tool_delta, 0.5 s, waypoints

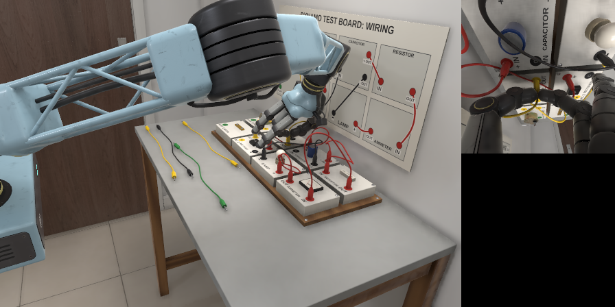R 176 427 959, -22 92 34, -94 -10 -33, 0, tips 0 -14 159, 30 103 173, 0 10 161, -30 96 176. Camera 503, 0 46 89, 100 0 0

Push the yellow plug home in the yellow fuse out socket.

R505499512499500500500t500525481i500495502m500463468r500499500
